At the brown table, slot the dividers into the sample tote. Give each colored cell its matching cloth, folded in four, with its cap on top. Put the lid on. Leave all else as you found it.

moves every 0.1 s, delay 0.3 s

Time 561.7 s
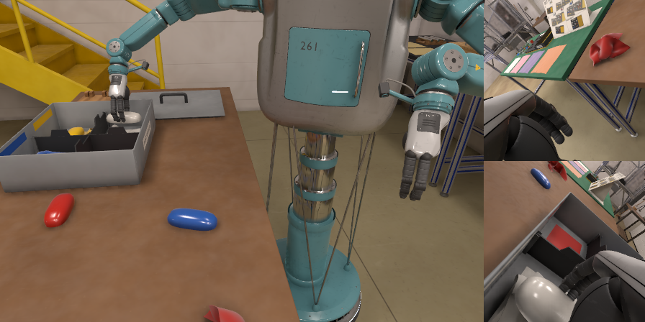C529 R397608527501600504496505400043t515516624i521574625m504575625e451520564 L575586381500600500536500593034t515478624i521429625m504429625e656549417

R500501500
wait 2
R500501500
R500502499
R500503500
R500504500e503506500
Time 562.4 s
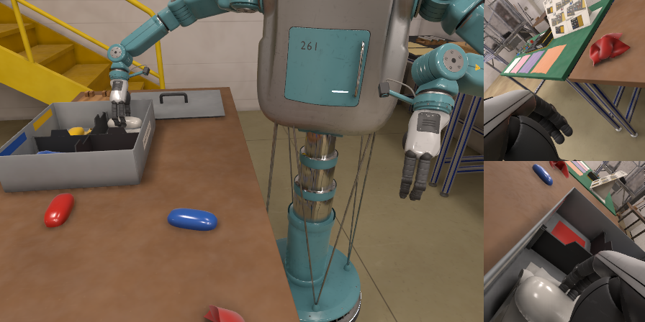C529 R397612528501600505496505400043t515516624i521574625m504575625e451524564 L575586381500600500536500593034t515478624i521429625m504429625e656549417

R500505500e501509499
R500505500e501508499
R500506500e502507499
R500506500e502508499
R500506500
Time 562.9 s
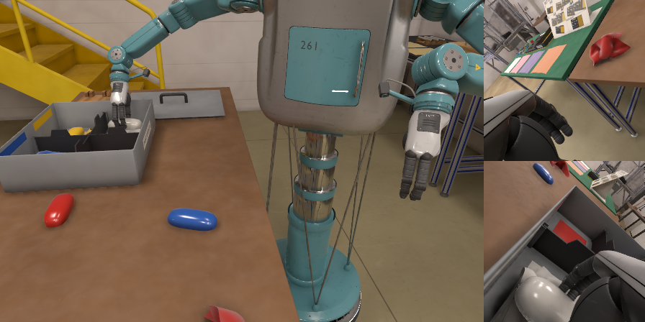C529 R397614527501600504496505400043t515516624i521574625m504575625e452527563 L576586381500600500536500593034t515478624i521429625m504429625e656549417

R500506500
R499506500
R499506500e503509498
R500505500
R500505500500500501500
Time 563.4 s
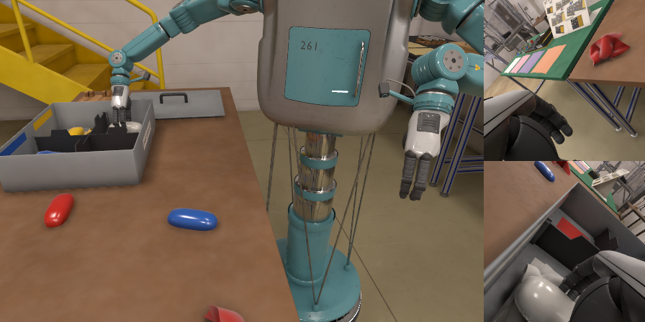C529 R397617527501600505496505400043t515516624i521574625m504575625e452530562 L575586381500600500536500593034t515478624i521429625m504429625e656549417

R500506500e503508499
R500505500e503509499
R500503500e502507499
R500501500
hold
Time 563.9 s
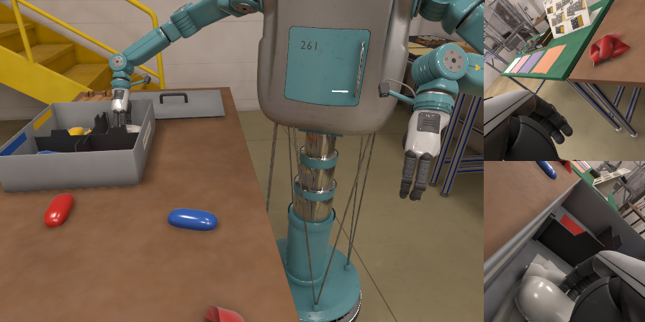C529 R396620527500600505496505400043t515516624i521574625m504575625e453535561 L575586381500600500536500593034t515478624i521429625m504429625e656549417

hold
hold
hold
R500500500t500513498i499492499m501495499
Rt500504500i500497500m500498500
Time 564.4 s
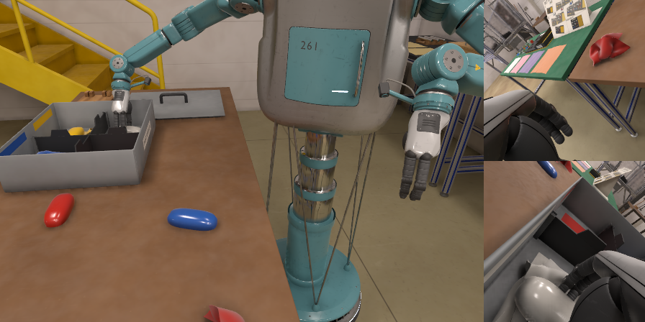C529 R397621528500600505496505400043t515516624i521574625m504575625e454536561 L575586381500600500536500593034t515478624i521429625m504429625e656549417

Rt500499500i500501500m500501500
Rt500499500i500501500m500501500
Rt500499500i500502500m500502500
Rt500498500i500502500m500502500
Rt500495500i500506500m500506500
Rt500493500i500509500m500508500
Rt500495500m500507500
Rt500498500
hold
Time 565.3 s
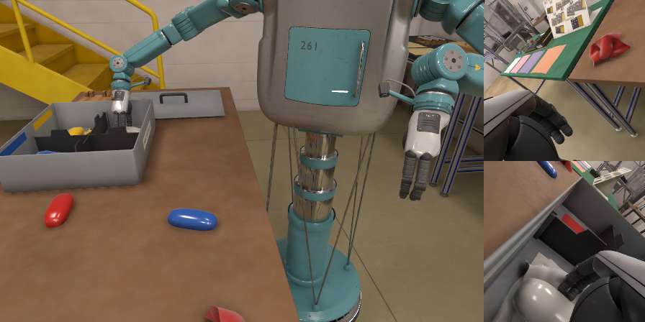C529 R397621527500600505496505400054t515511625i521580626m504580625e454536561 L575586381500600500536500593034t515478624i521429625m504429625e656549417

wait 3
R500496500
R500491500
R500485500
R500480500
R500474500
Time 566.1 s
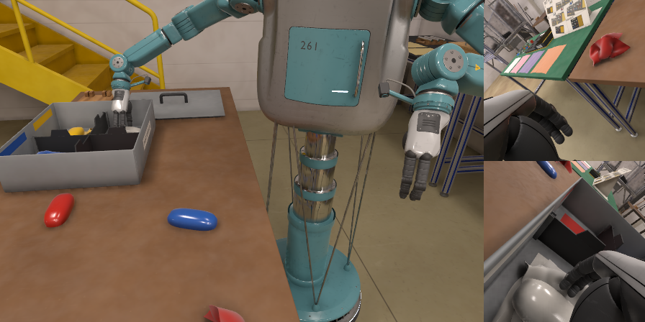C529 R397620527500600505496505400063t515508625i521585626m504585625e454536561 L575586381500600500536500593034t515478624i521429625m504429625e656549417

R501470500499500499500
R501469499
R501469498
R501468498
R502469498
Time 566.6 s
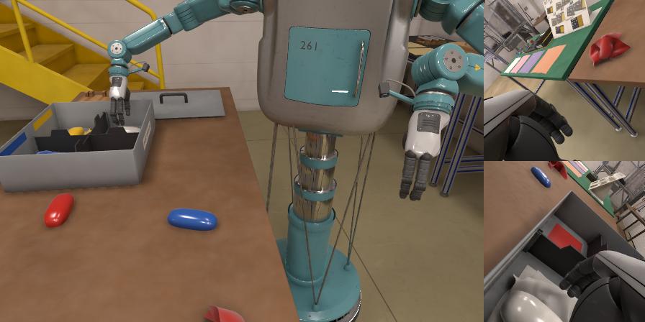C529 R397607527500600504496504400063t515508625i521585626m504585625e455529566 L575586381500600500536500593034t515478624i521429625m504429625e656549417

R502473498
R501478498
R501483499
R500488499
R500494500
